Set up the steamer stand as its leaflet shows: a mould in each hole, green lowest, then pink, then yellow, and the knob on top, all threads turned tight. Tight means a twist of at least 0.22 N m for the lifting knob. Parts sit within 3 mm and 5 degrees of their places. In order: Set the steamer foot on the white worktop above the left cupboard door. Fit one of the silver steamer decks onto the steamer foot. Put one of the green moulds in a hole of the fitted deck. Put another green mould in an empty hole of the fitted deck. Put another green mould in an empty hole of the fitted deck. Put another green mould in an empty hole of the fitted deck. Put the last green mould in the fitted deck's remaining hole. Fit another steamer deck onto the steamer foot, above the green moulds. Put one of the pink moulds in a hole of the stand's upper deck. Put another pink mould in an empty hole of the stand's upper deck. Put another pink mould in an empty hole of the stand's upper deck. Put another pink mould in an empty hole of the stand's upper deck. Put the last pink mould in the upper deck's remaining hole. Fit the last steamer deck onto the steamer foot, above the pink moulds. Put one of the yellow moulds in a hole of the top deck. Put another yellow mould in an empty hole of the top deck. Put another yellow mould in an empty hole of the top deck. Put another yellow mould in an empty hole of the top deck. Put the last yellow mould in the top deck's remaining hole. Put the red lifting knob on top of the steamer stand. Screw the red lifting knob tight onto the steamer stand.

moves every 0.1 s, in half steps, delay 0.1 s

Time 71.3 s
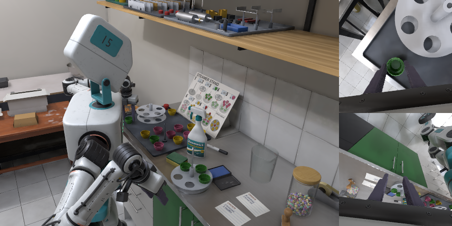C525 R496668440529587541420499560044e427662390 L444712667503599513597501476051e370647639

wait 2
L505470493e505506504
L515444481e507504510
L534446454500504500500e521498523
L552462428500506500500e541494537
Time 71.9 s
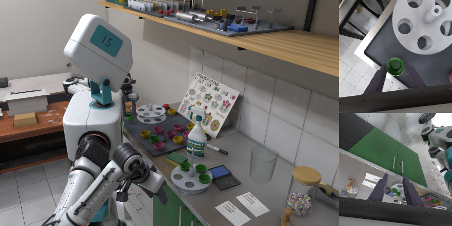C525 R496668440530587541420499560044e427662390 L447704664503599514597500476051e371648640

L560472417500506500500e554494546
L561474415498506501500e572494552
L561472415498506501500
L561472415498508501500
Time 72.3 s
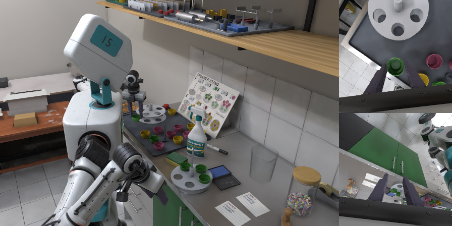C525 R496668440530587541420499560044e427662390 L460697646504599514596501471051e383646650

L560474413497508499500
L558478414497506499500
L557480412500506500500
L555482409500508500500
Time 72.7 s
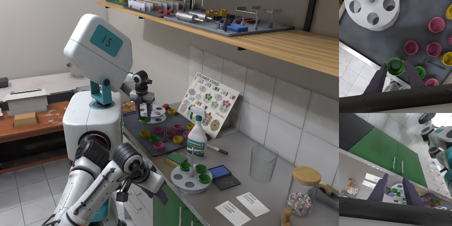C525 R496668440530587540420499560044e427662390 L473692627504599514594501466051e407643660

L554486407497508499500
L550488404497506499500e638480486
L548492404497506499500
L545496403499506498500
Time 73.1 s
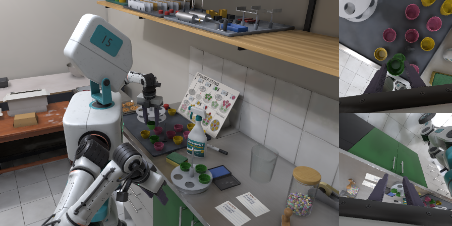C525 R496668441530587540420499560044e427662390 L484689606505599514592501461051e439639661

L544500401498506501500
L541502400498508501500e610466438
L539504399499508498500e597462431
L539504399498506496500e589474425
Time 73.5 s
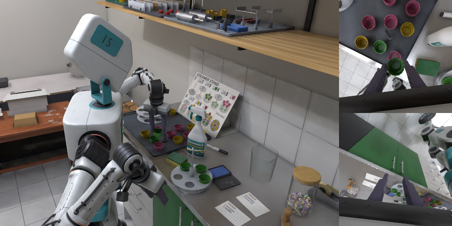C525 R496668441530587540420499560044e427662390 L493689585505599514590502457051e467634649

L539506399497508499500
L539506399497508499500
L539506399497506499500
L539506399499506498500
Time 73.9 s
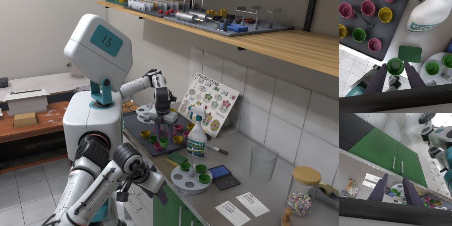C525 R496668440529587540420499560044e427662390 L502690562506599513588501452051e486630630

L539506399499508498500
L539506399497508499500e538496407
L540506401497508499500e529494407
L541504403498508496500
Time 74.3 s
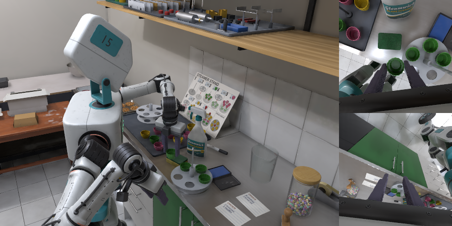C525 R496668440530587540420499560044e427662390 L510691540506599513586502448051e497630609

L535504417498506496500
L526504438
L516502466497502499500
hold
